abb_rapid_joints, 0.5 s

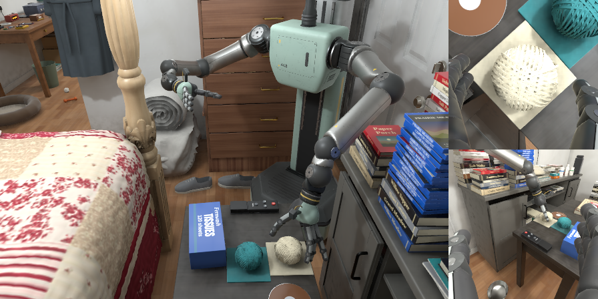R joints 43 50 -28 93 -62 45 127, 559 -135 919, 2 100 -7, 99 -1 11, 126, tips 0 -75 145, 23 74 147, 0 74 147, -23 74 147. L joints 95 46 -124 67 -37 3 -154, 732 432 658, 46 0 -89, -2 -100 -1, 123, tips 0 72 145, 23 -70 147, 0 -69 147, -23 -102 129. Torso joints 534. Camera 1365 801 1452, -59 -61 -53, -70 71 -3
T_ROB_R: MoveAbsJ [43.1,49.8,-28.5,92.6,-61.9,45.0,127.5], vmax, fine, tool0;
T_ROB_R: g_MoveTo 126.1;
T_ROB_R: Set_thumb [0.0,-75.3,145.1];
T_ROB_R: Set_index [23.0,73.6,146.7];
T_ROB_R: Set_middle [0.0,73.6,146.7];
T_ROB_R: Set_ring [-23.0,73.6,146.7];
T_ROB_L: MoveAbsJ [94.9,46.4,-124.3,67.1,-37.1,2.8,-154.1], vmax, fine, tool0;
T_ROB_L: g_MoveTo 122.8;
T_ROB_L: Set_thumb [0.0,71.7,145.3];
T_ROB_L: Set_index [23.0,-69.7,146.9];
T_ROB_L: Set_middle [0.0,-68.7,147.0];
T_ROB_L: Set_ring [-23.0,-102.4,129.3];
Set_torso [533.8];

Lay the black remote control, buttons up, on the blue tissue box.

T_ROB_R: MoveAbsJ [43.2,49.8,-28.5,92.4,-62.0,45.0,127.4], vmax, fine, tool0;
T_ROB_L: MoveAbsJ [103.4,53.7,-124.2,85.1,-41.4,0.6,-160.2], vmax, fine, tool0;
T_ROB_L: g_MoveTo 94.7;
T_ROB_L: Set_thumb [0.0,56.7,145.5];
T_ROB_L: Set_index [23.0,-55.4,147.0];
T_ROB_L: Set_middle [0.0,-54.1,147.0];
T_ROB_L: Set_ring [-23.0,-102.9,128.8];
